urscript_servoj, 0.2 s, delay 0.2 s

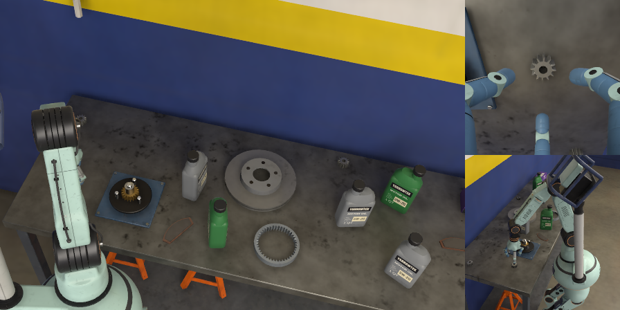R joints -17 7 129 -6 34 -25, 335 98 964, 4 -1 -100, 69 72 2, 70, tips 0 -43 146, 37 21 146, -37 21 147. Torso joints 274. Base. Camera -780 -328 2534, 61 -6 -79, 0 -100 7
servoj([-0.2898, 0.1168, 2.2597, -0.1030, 0.5979, -0.4388])
rq_move(130)
set_thumb([0.000, -0.043, 0.146])
set_index([0.037, 0.021, 0.146])
set_middle([-0.037, 0.021, 0.147])
set_torso([0.274])
set_base([0.000, 0.000, 0.0000])

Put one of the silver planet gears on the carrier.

servoj([-0.2914, 0.2082, 2.2510, -0.0855, 0.5486, -0.4391])
rq_move(128)
set_index([0.038, 0.022, 0.146])
set_middle([-0.038, 0.021, 0.146])
set_base([0.000, 0.000, 0.0001])
